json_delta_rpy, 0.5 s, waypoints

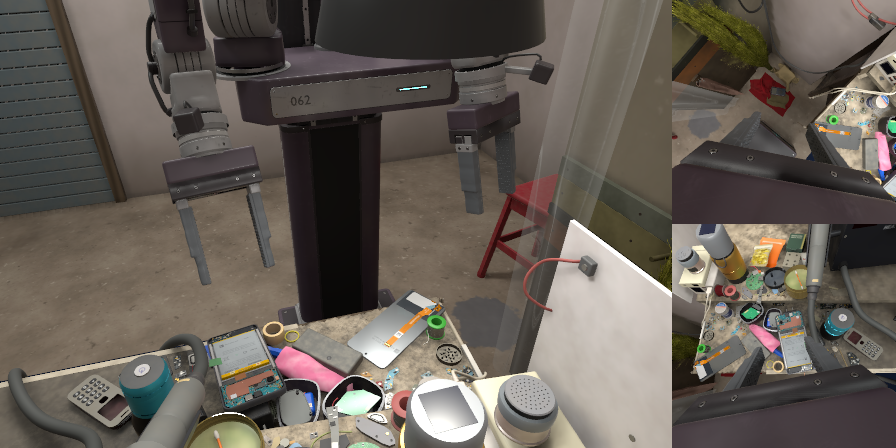R 439 -256 161, 53 9 -84, 18 -98 1, 69. L 379 134 168, 22 12 -97, 47 -88 0, 78. Camera 909 -226 504, -83 18 -53, 24 97 -4

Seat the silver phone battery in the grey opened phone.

{"right": {"position": {"x": -2.0, "y": 0.4, "z": 24.0}, "rotation": {"roll": 0.2, "pitch": 0.5, "yaw": 0.0}}, "left": {"position": {"x": 0.8, "y": 0.1, "z": 0.6}, "rotation": {"roll": 0.0, "pitch": -0.1, "yaw": -0.6}}}
